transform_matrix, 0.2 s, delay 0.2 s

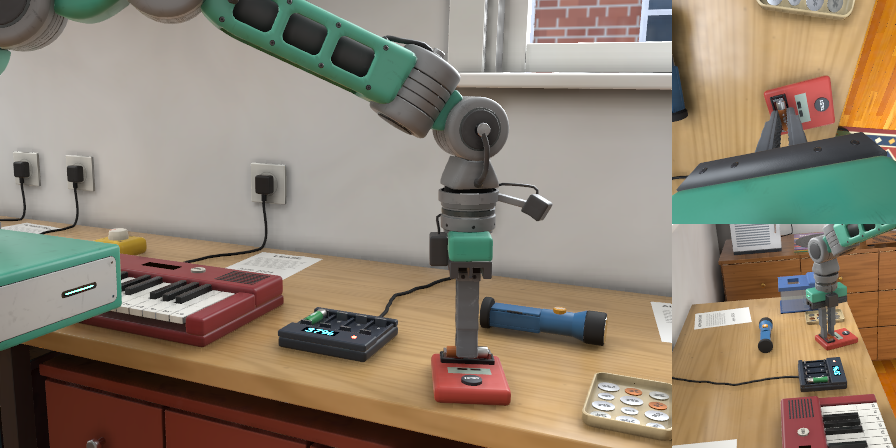R 570 360 42, 3 1 -100, 33 -94 0, 13. Camera 791 -468 355, -43 88 -19, 90 43 1
matrix: 0.942 0.335 0.027 0.570 0.335 -0.942 0.007 0.360 0.028 0.003 -1.000 0.042; gripper: 0.013

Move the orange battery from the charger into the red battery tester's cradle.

matrix: 0.943 0.334 -0.001 0.570 0.334 -0.943 0.001 0.361 0.000 -0.001 -1.000 0.039; gripper: 0.000
